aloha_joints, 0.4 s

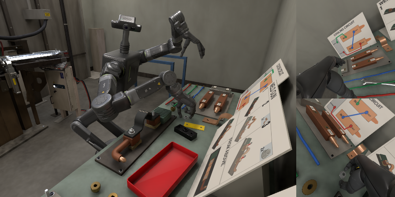R joints 66 67 -41 113 65 -79 31, 517 -326 15, 0 0 -100, 99 13 0, 19, tips 15 22 124, 15 69 125, 6 43 73, -10 39 63, -22 40 58. L joints 119 3 -60 79 66 -114 66, 502 -45 267, 0 0 -100, -100 0 0, 96, tips 15 12 123, 21 -106 124, 4 -106 125, -13 -107 122, -28 -104 102. Torso joints 182. Base. Camera 538 -1095 437, -25 88 -40, 96 28 1
[2.081, 0.049, -1.042, 1.382, 1.145, -1.989, 1.161, 1.00, 0.015, 0.012, 0.123, 0.021, -0.106, 0.124, 0.004, -0.106, 0.125, -0.013, -0.107, 0.122, -0.028, -0.104, 0.102, 1.150, 1.167, -0.724, 1.976, 1.140, -1.372, 0.543, 0.20, 0.015, 0.022, 0.124, 0.015, 0.069, 0.125, 0.006, 0.043, 0.073, -0.010, 0.039, 0.063, -0.022, 0.040, 0.058, 0.182, 0.000, 0.000, 0.000]

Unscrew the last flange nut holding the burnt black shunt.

[2.079, 0.050, -1.042, 1.384, 1.144, -1.989, 1.161, 1.00, 0.015, 0.012, 0.123, 0.021, -0.106, 0.124, 0.004, -0.106, 0.125, -0.013, -0.107, 0.122, -0.028, -0.104, 0.102, 1.031, 1.081, -0.522, 1.974, 1.093, -1.489, 0.493, 0.18, 0.015, 0.025, 0.124, 0.015, 0.069, 0.125, 0.006, 0.044, 0.074, -0.010, 0.040, 0.066, -0.022, 0.040, 0.059, 0.182, 0.000, 0.000, 0.000]
